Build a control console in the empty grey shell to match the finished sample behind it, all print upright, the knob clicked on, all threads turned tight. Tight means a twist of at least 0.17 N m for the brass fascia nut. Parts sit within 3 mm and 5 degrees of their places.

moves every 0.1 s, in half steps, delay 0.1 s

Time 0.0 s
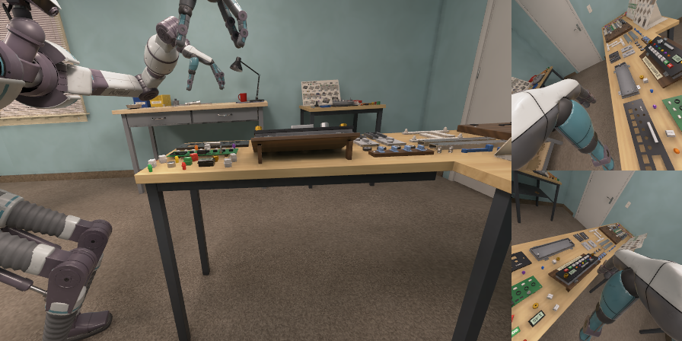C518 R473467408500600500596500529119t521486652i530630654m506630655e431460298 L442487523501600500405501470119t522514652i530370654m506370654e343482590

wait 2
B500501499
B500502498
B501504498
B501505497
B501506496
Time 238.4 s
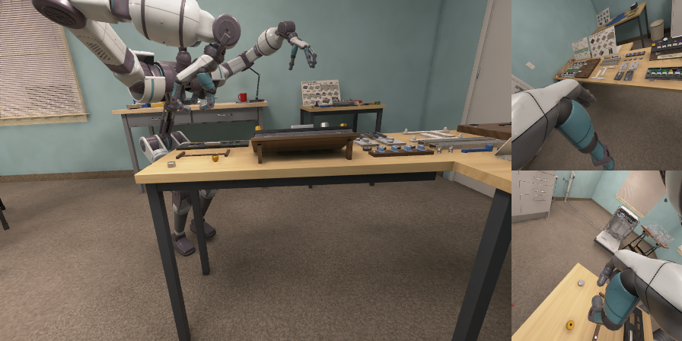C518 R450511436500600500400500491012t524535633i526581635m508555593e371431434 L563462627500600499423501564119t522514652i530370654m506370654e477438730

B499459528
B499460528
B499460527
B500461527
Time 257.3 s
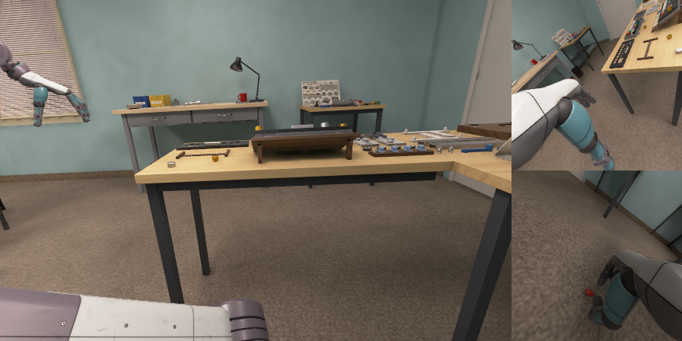C518 R448733343505600500600495501012t524535633i526581635m508555593e486596317 L318512467501600500432501426119t522514652i530370654m506370654e217486376

hold
hold
R506508501
R510518501
R513528501
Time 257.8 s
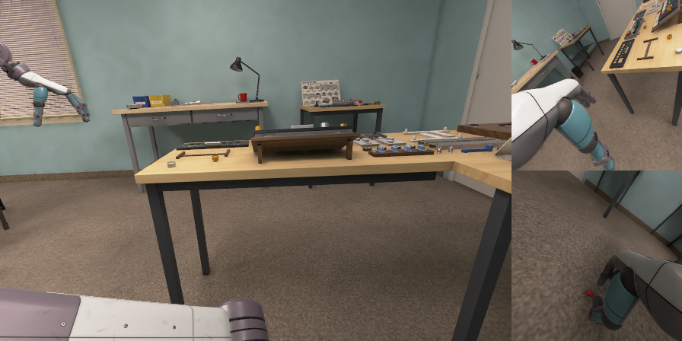C518 R448734343505600500600495501012t524535633i526581635m508555593e486596317 L318512467501600500432501426119t522514652i530370654m506370654e216486376

R514534503
R510528501
R502518499
R500508500
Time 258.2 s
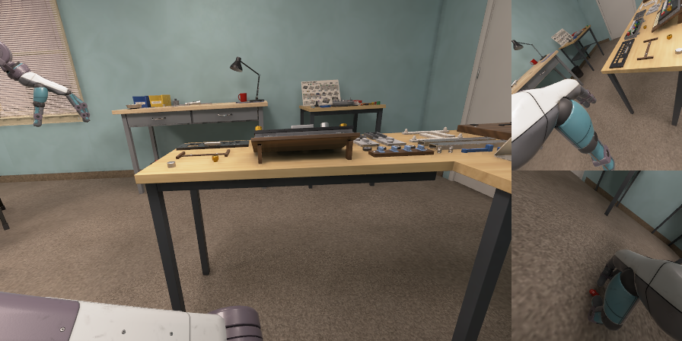C518 R451740343505600500600495501012t524535633i526581635m508555593e484599316 L318512467501600500432501426119t522514652i530370654m506370654e216486376

hold
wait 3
R500502500
R500504500
R500506500
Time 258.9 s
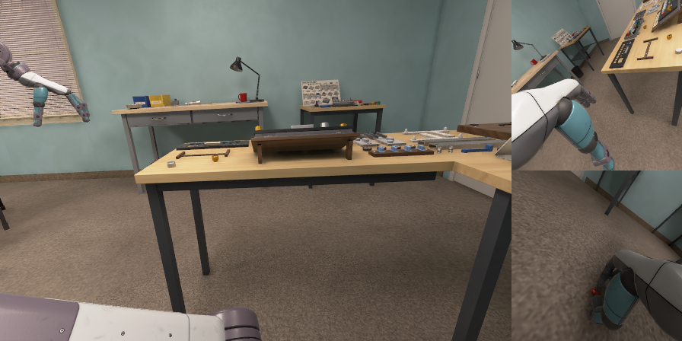C518 R451741343505600500600495501012t524535633i526581635m508555593e483600316 L318512467501600500432501426119t522514652i530370654m506370654e216486376

R500506500
R500506500
R500506500
R500506500
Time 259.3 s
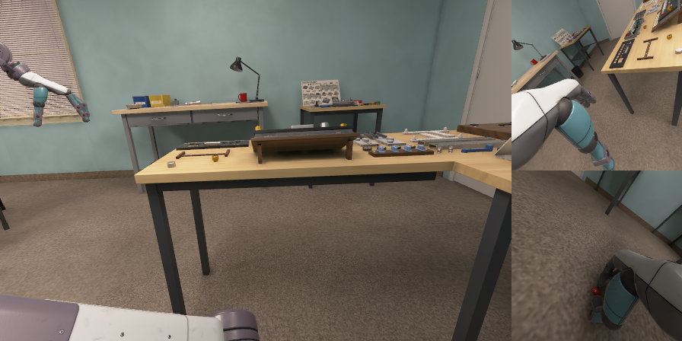C518 R451743343505600500600495501012t524535633i526581635m508555593e483601316 L318512467501600500432501426119t522514652i530370654m506370654e216486376

hold
R500500500
hold
hold
Rt501500501
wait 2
Ri500499500
Rt500504500i500496500
Ri501495500
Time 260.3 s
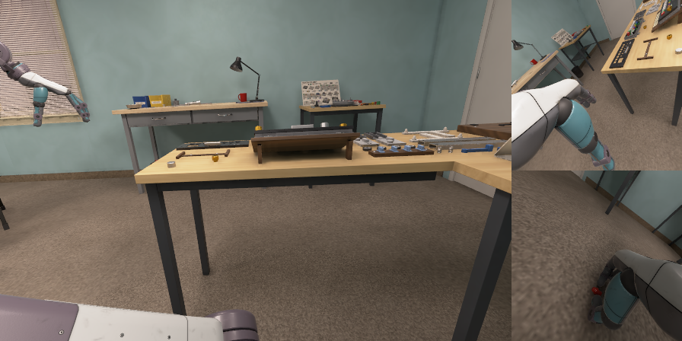C518 R451743343505600500600495501011t524536633i526581635m508555593e483601316 L318512467501600500432501426119t522514652i530370654m506370654e216486376

Ri501495500
Rt500502500i501495500
Ri500495500
Rt500502500i500495500
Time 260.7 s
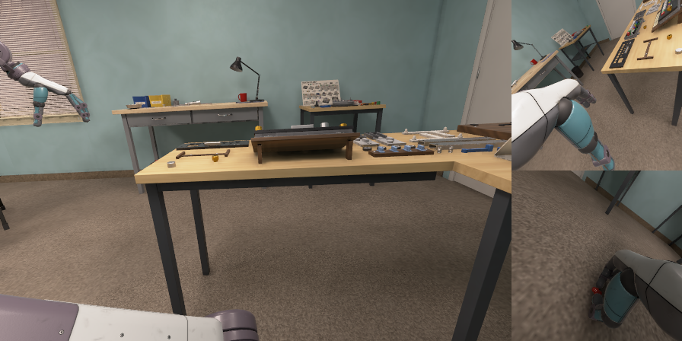C518 R451743343505600500600495501004t524540633i527575635m508555593e483601316 L318512467501600500432501426119t522514652i530370654m506370654e216486376

Rt500503500i500495500
Rt500504500i501495500
Rt500504500i500498500
Rt500501499i500499499
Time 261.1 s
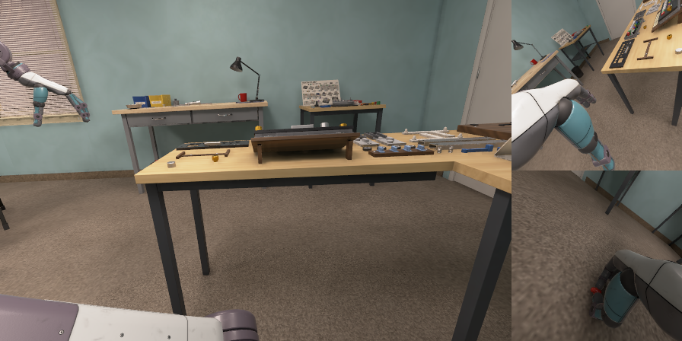C518 R451743343505600500600495501000t524542634i527570636m508555593e483601316 L318512467501600500432501426119t522514652i530370654m506370654e216486376

Rt501503498i501497498m500500496
hold
Rt501504498i501495498m500500496
Rm500500496
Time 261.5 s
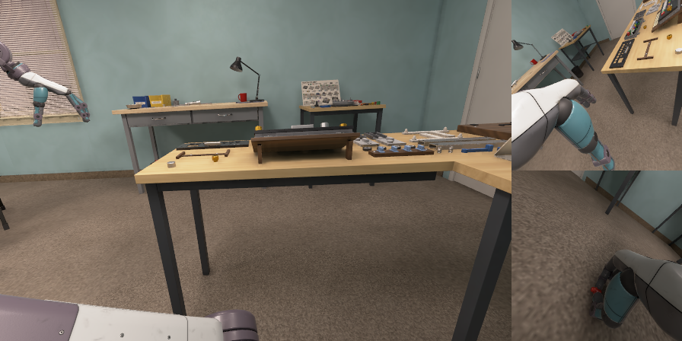C518 R451743343505600500600495501000t524542633i528569635m508555589e483601316 L318512467501600500432501426119t522514652i530370654m506370654e216486376

Rm500500496
Rm500500496
Rm500500496
R500490500
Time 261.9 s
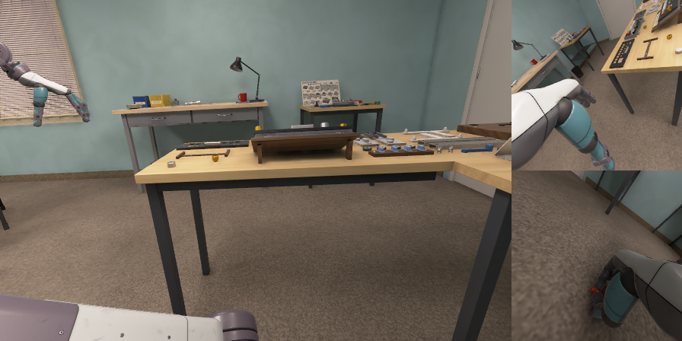C518 R451743343505600500600495501000t524543633i528569635m508555585e483601316 L318512467501600500432501426119t522514652i530370654m506370654e216486376

R500474500m500500496
R500446500
R500418500m500501497
R504402500500502500500
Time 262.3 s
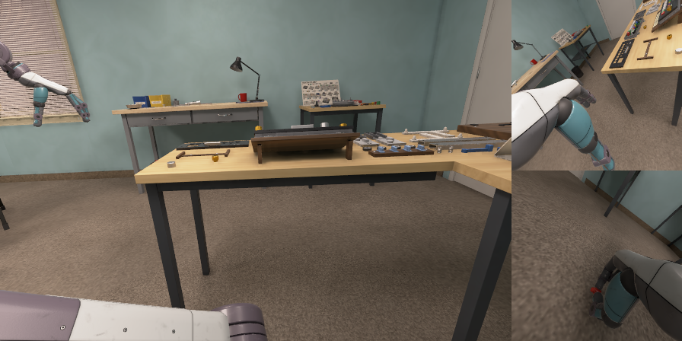C518 R451734343505600500600495501000t524543633i528569635m508555580e486597316 L318512467501600500432501426119t522514652i530370654m506370654e216486376

R506394501
R510392501499504498500e547430499
R515392502e543428497
R523394502498504501500e545424488
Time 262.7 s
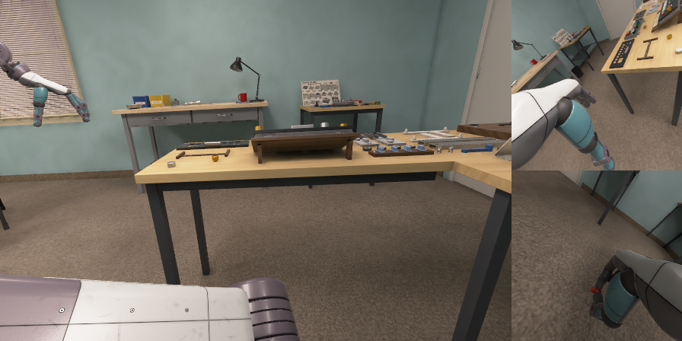C518 R452711343505600501600495499000t524543633i528569635m508556579e496583315 L318512467501600500432501426119t522514652i530370654m506370654e216486376

R528394504498506501500e546422483
R535396504500506500500e544420480
R541398505499506498500
R546400506497506499500
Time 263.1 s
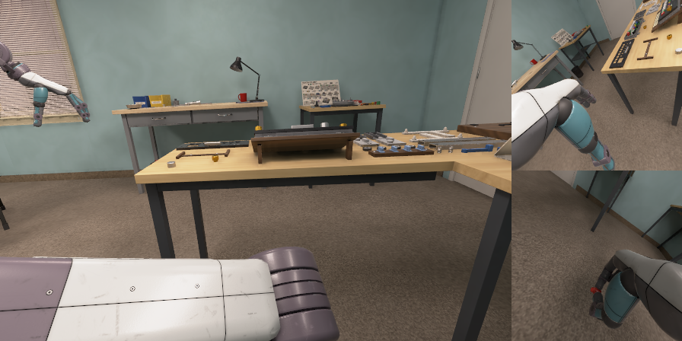C518 R459688344505600501600495496000t524543633i528569635m508556579e506566311 L318512467501600500432501426119t522514652i530370654m506370654e217486376

R551402506498506501500
R554404506500506500500
R554404506499506498500e528412459
R552402508499506498500e523412457
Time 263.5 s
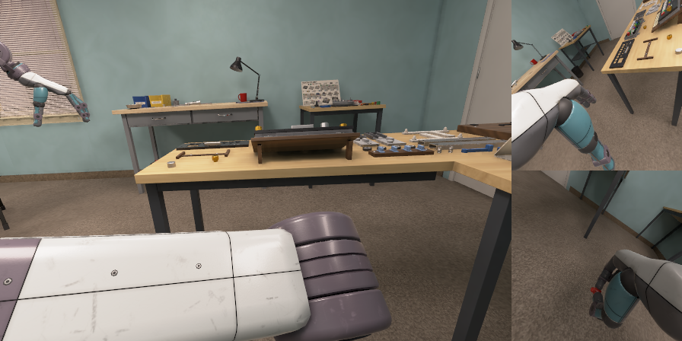C518 R470667345505600501599495491000t524543633i528569635m508556579e514548302 L318512467501600500432501426119t522514652i530370654m506370654e217486376

R549402507e520414452
R546402506498506501500
R542400507498506501500e513436438
R536396508499506498500e512458429
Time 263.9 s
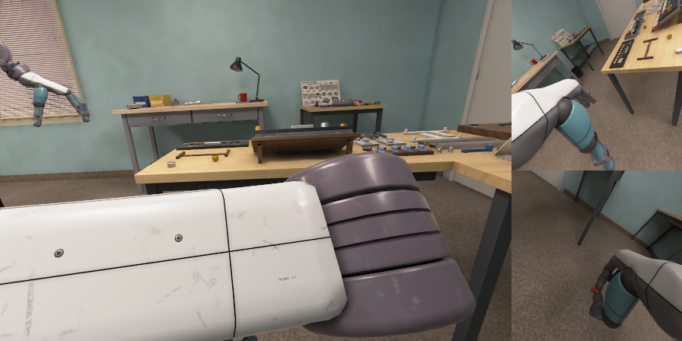C518 R480645347505600500599495487000t524543633i528569635m508556579e519529291 L318512467501600500432501426119t522514652i530370654m506370654e216486376

R532396506499506498500
R529396505500506500500
R526394507500506500500
R520392506499506498500e494436468
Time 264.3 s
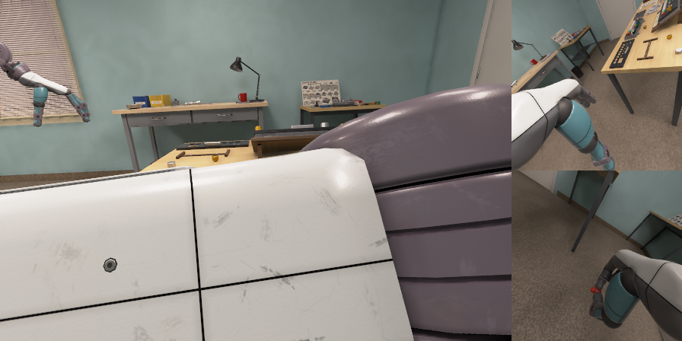C518 R487622348505600500598495483000t524543633i528569635m508556579e520518277 L318512467501600500432501426119t522514652i530370654m506370654e216486376

R518392505e493434469
R516392507498504501500e493458462
R516392507498506501500e498480459
R516394507
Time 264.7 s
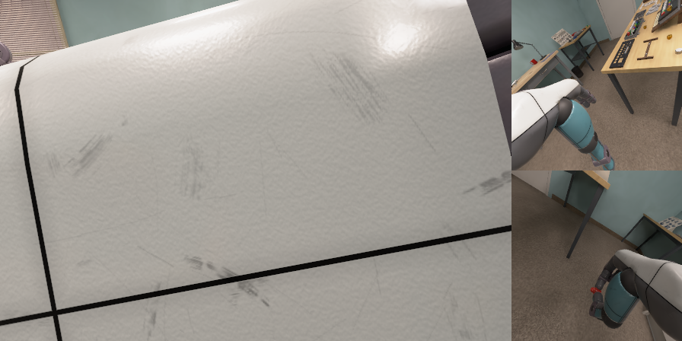C518 R490598350505600500598495479000t524543633i528569635m508556579e519506268 L317512467501600500432501426119t522514652i530370654m506370654e216486376

R516396507499504498500
R514400508499504498500
R513412506e489460483
R511436503498502501500e490464488
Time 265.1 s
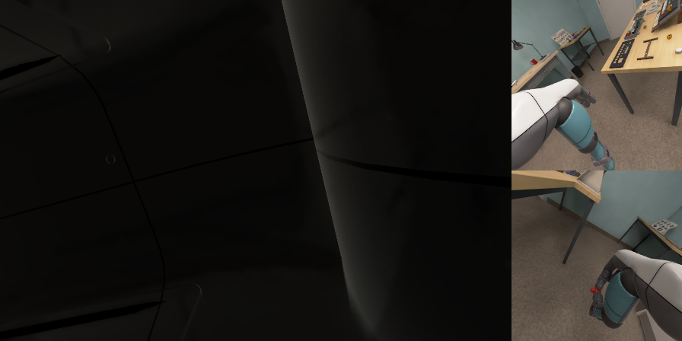C518 R494575351505600500597495477000t524543633i528569635m508556579e518500261 L318512467501600500432501426119t522514652i530370654m506370654e216486376

R507456503
R504478502
hold
hold
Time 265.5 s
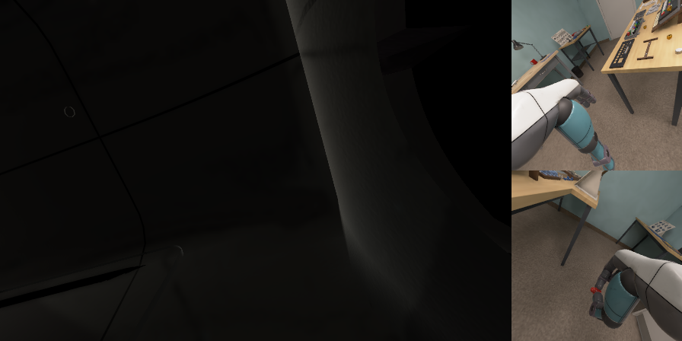C518 R495567351505600499597495476000t524543633i528569635m508556579e516494259 L318512467501600500432501426119t522514652i530370654m506370654e216485376

R500500500
hold
R500494500e503510498 L500496500
R500486500e508522497 L499486498e498490501
R500474500502500499500e507520496 L499474498e496480500
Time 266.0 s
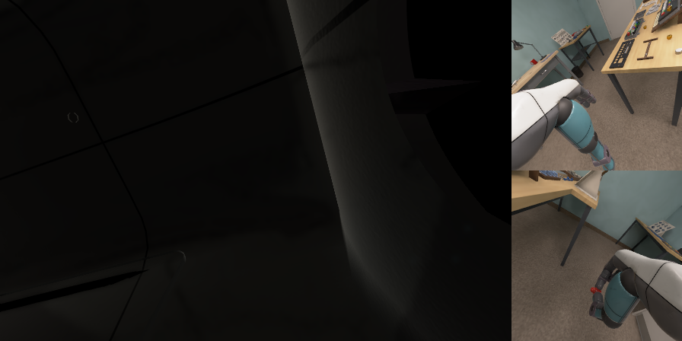C518 R495566351505600499597495476000t524543633i528569635m508556579e516495259 L318511467501600500432501426119t522514652i530370654m506370654e216485376

R499464498e504508495 L499462498e496468500
R499454498e501500497 L499454498e495464503
R499448498e498492497 L499450498e496462505
R498454501e496480498 L500454500502500499500e495464503
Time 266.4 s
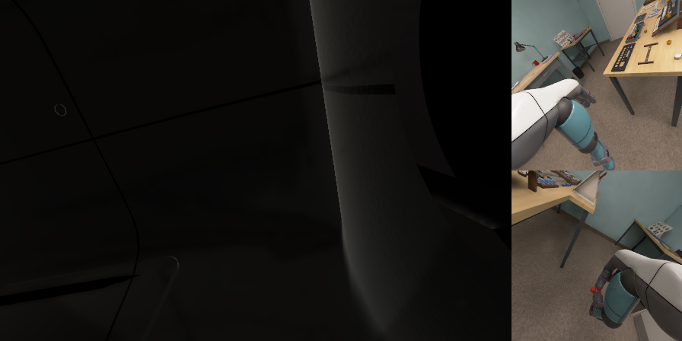C518 R495559351505600499597495476000t524543633i528569635m508556579e517497258 L317503466501600500432501426119t522514652i530370654m506370654e216479376

R500464500e494472499 L500462500e494464501
R500464500e493468497 L499464498e493464504
R500458500e492462495 L499460498e493460504
R498456501502500499500e492460495 L500458500e496456505
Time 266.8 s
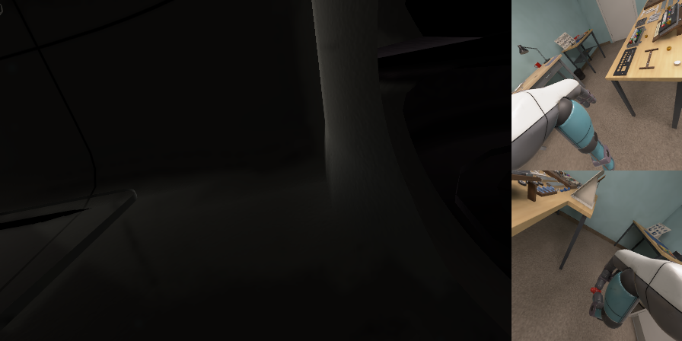C518 R495548351505600499597495476000t524543633i528569635m508556579e516492257 L317493466501600501432502426119t522514652i530370654m506370654e215471377

R498462501e493464497 L500462500e496458505
R501462502e493464497 L500460500e496460505
R501462502e492464495 L500460500e496460505
R500460500e492464495 L500460500e496460505
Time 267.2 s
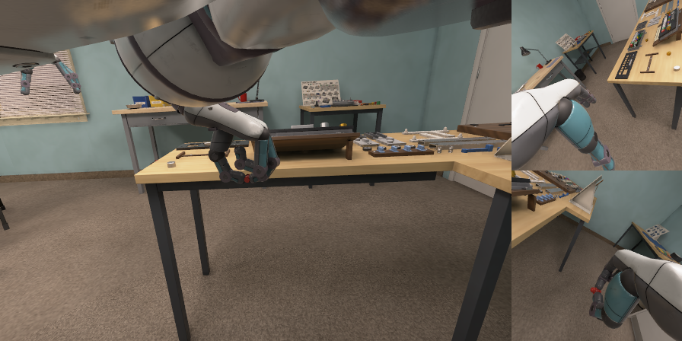C518 R495540351506600500597494476000t524543633i528569635m508556579e514483256 L317485466501600501432501426119t522514652i530370654m506370654e214462378

R499460498e492464495 L500460500e496460505
R500460500e492464495 L501460502e496462505
R500462500e493466497 L501462502e497462507
R501460502e493466497 L501462502e496462505
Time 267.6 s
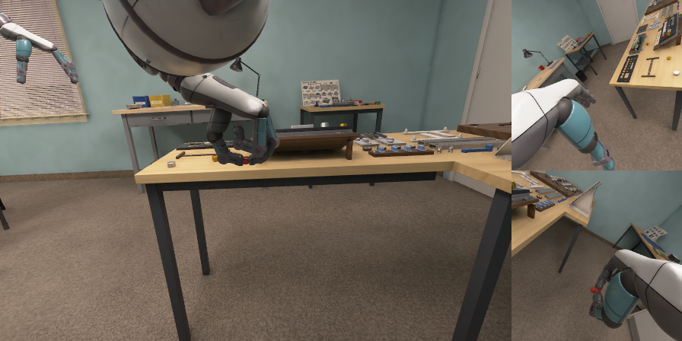C518 R495530351506600500597494476000t524543633i528569635m508556579e513475255 L317475466501600501432502426119t522514652i530370654m506370654e213453379

R501462502e493466497 L500462500e496462505
R500462500e493464497 L500462500e497460507
R500462500e493462497 L501460502500500500500e499458506
R502466499e493464497 L501464502e499460506
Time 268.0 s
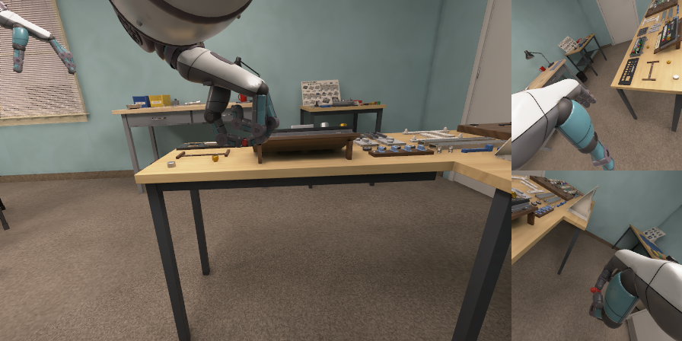C518 R495522351506600500597494476000t524543633i528569635m508556579e511468255 L317466466501600501432501426119t522514652i530370654m506370654e212445380

R502476499498500501500e494468499 L503476501e498464504
R501486502 L503486501500500500500e499476503
L501496502
hold
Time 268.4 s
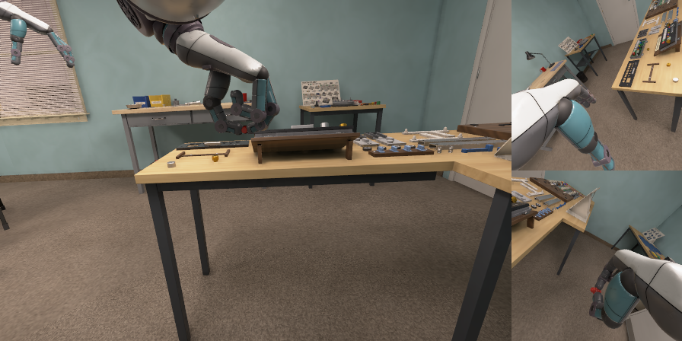C518 R495517351505600499597495476000t524543633i528569635m508556579e510461255 L318462467501600500432501426119t522514652i530370654m506370654e212437381

L500498500500500500500
hold
hold
hold
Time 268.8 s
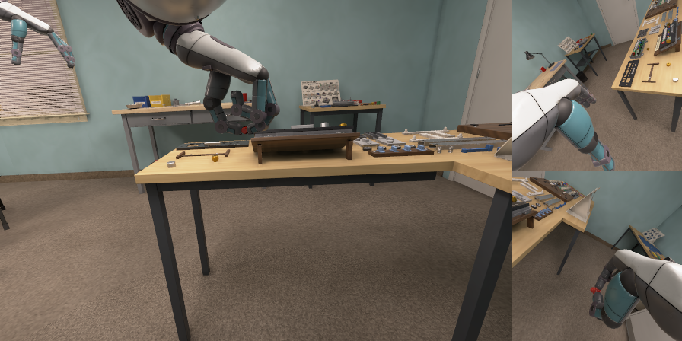C518 R495517351505600499597495476000t524543633i528569635m508556579e510461255 L318462467501600500432501426119t522514652i530370654m506370654e212437382

B500501499
B501502498
B501504498
B502506497
B502507496
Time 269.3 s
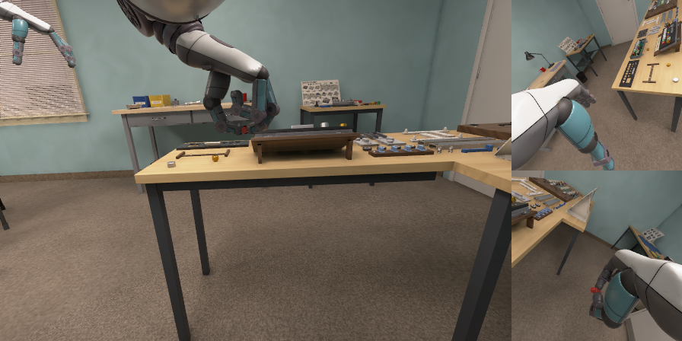C518 R495517351505600499597495475000t524543633i528569635m508556579e510461255 L318462467501600501432501427119t522514652i530370654m506370654e212437383

B502509495
B503510494
L498500501 B504511492
B504513492
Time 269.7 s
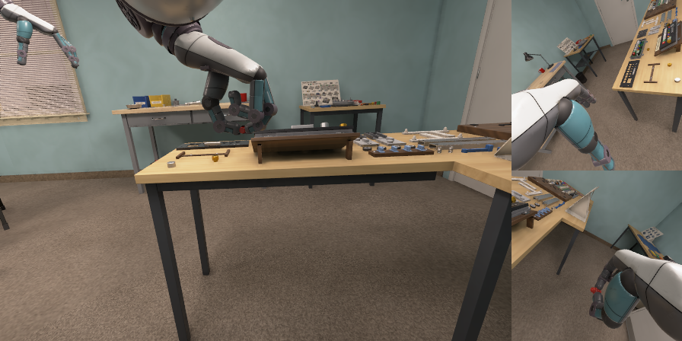C518 R494517352505600499596495474000t524543633i528569635m508556579e507461255 L319462471501600501431501428119t522514652i530370654m506370654e211437388

B504515491
B504516490
B505517489
B506518489
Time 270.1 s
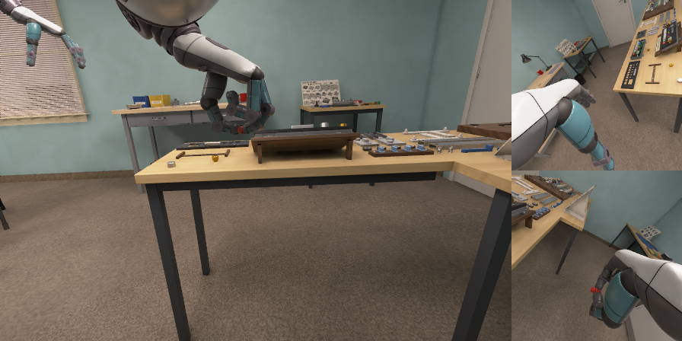C518 R493517353505600499596495471000t524543633i528569635m508556579e503461256 L321462477501600500429501430119t522514652i530370654m506370654e211437397

B506520488
B506521487
B507523485
B507524485
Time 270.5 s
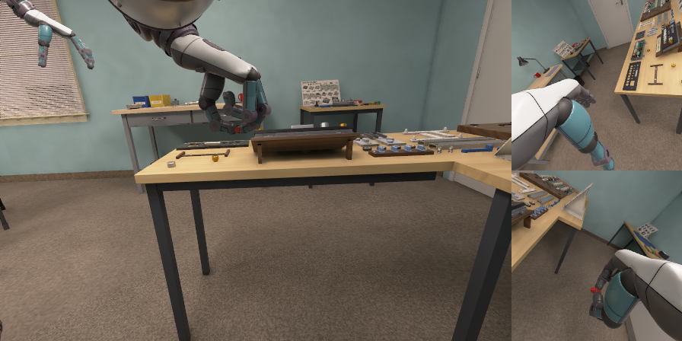C518 R491517355505600499595495468000t524543633i528569635m508556579e498461258 L324462484501600500427501432119t522514652i530370654m506370654e211437409

B507525484
B508526484
B509527483
B509529482
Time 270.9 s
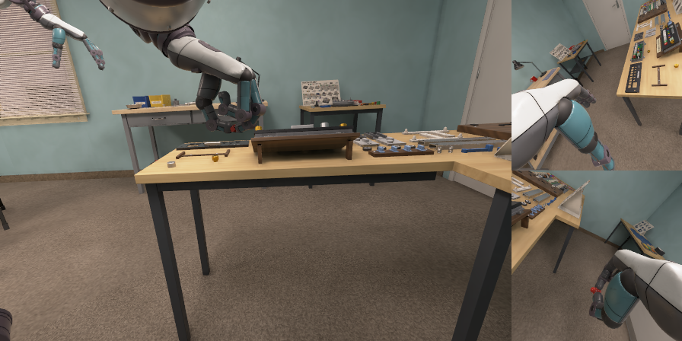C518 R489517357505600498593495463000t524543633i528569635m508556579e491461260 L328462495501600500423501436119t522514652i530370654m506370654e212437425

B509530481
Rt502504499 B509531481
L500500500 B509531481
B510532480
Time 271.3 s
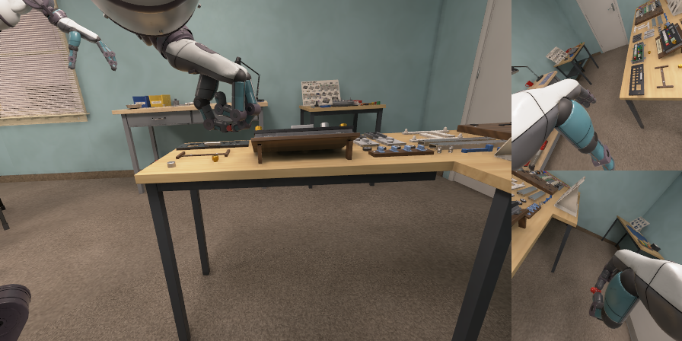C518 R487517360505600498591495459000t524543633i528569635m508556579e484461263 L333462506501600500420501440119t522514652i530370654m506370654e214437443

B510533479
B510534478
B511535478
B511536478
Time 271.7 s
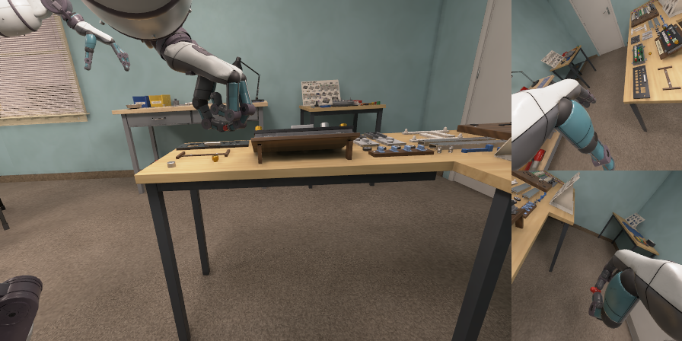C518 R484517364505600498588495453000t525542633i528569635m508556579e475461266 L341462520501600500416501446119t522514652i530370654m506370654e218437464

B511537478
B511537477
B512538476
B512538476
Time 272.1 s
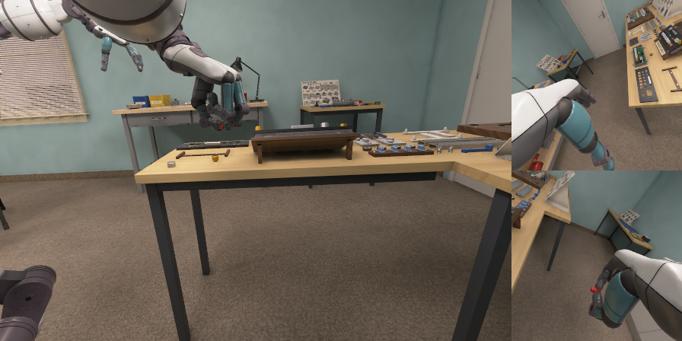C518 R482517368505600497584495447000t525542633i528569635m508556579e466461271 L350462533501600500413501451119t522514652i530370654m506370654e223437486

B512539476
B512539475
B512540475
B513540475
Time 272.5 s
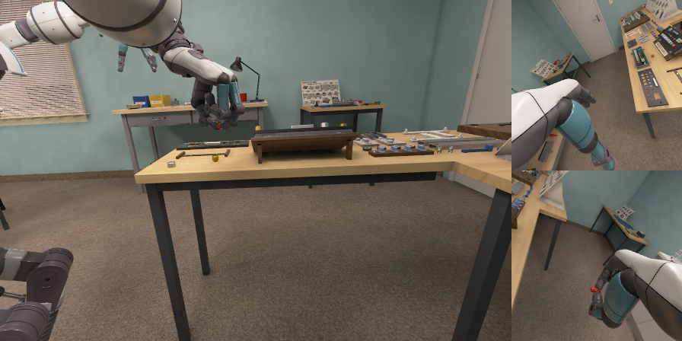C518 R480517372505600497580495440000t525542633i528569635m508556579e457461277 L361462547501600500409501458119t522514652i530370654m506370654e230437509

B513540475
B512540475
B512541475
B513541474
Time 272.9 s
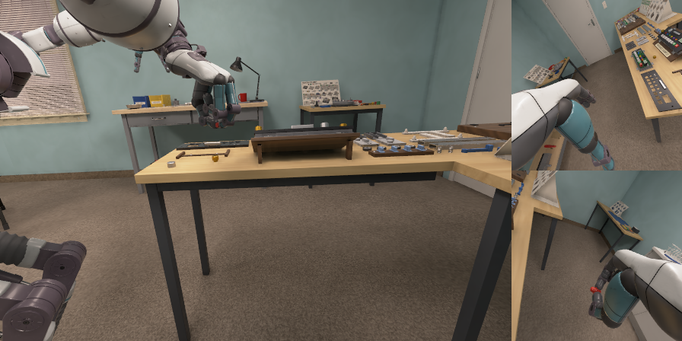C518 R478517376504600497576495435000t525542633i528569635m508556579e448461284 L371462559501600500407501464119t522514652i530370654m506370654e239437532

B513541474
B513541474
B513541475
B512540475
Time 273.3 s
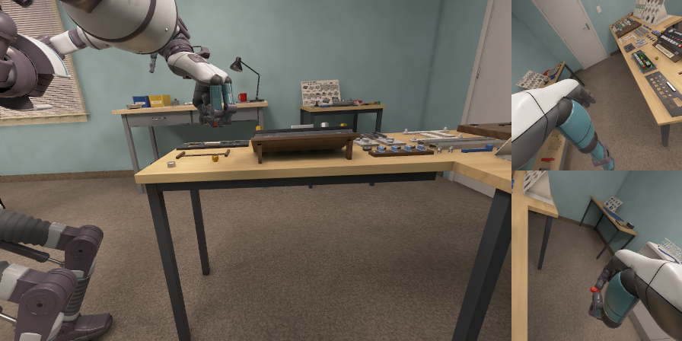C518 R476517382504600496570495429000t525542633i528569635m508556579e439461291 L386462573501600500404501473119t522514652i530370654m506370654e251437556

B512540475
B512540474
B513540475
B513540475
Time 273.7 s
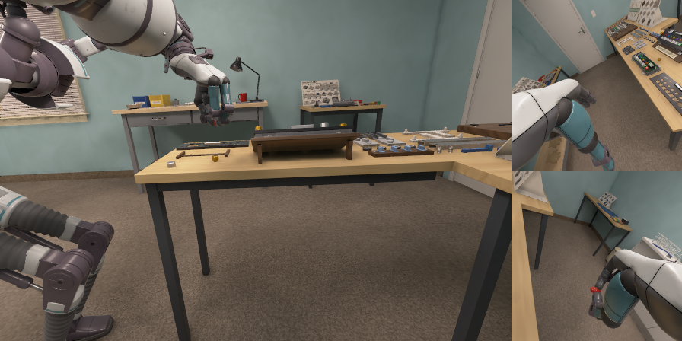C518 R475517386504600496564494424000t525542633i528569635m508556579e430461299 L399462584501600500402501480119t522514652i530370654m506370654e264437577

B512540476
B511539476
B512538476
R499500498 B512537476
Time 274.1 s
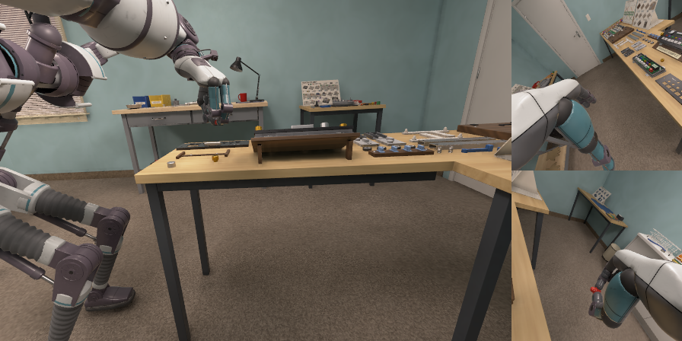C518 R474517392503600496558495419000t525542633i528569635m508556579e423461308 L414462595501600500401501488119t522514652i530370654m506370654e278437598

B511537477
B511537477
B511536478
B511535478
